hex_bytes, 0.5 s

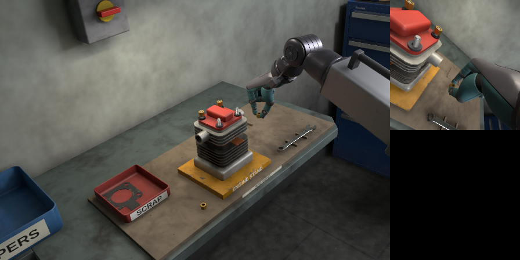R 122 530 926, -2 100 2, -68 -3 73, 0, tips 15 39 122, 16 62 122, 7 32 74, -8 28 66, -16 30 57. Base. Camera 658, -6 52 85, 99 11 0

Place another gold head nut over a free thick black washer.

BAD7C03DE800800800FFF8007F18077F580D80C8008008008038107FC800800800800800800
